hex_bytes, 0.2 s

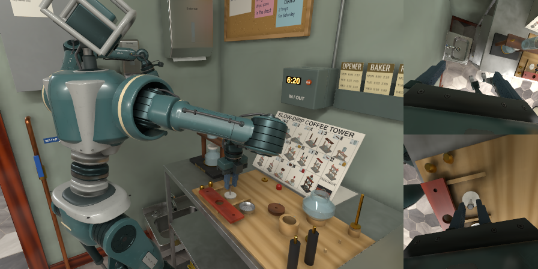R 101 502 826, -5 99 9, 87 -1 49, 26. L -237 219 1282, 29 95 8, 50 -8 -86, 110. Base. Camera 566, -1 33 94, 100 2 0

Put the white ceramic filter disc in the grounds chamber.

7FC800804800800800FB6800800800800800800000800800800
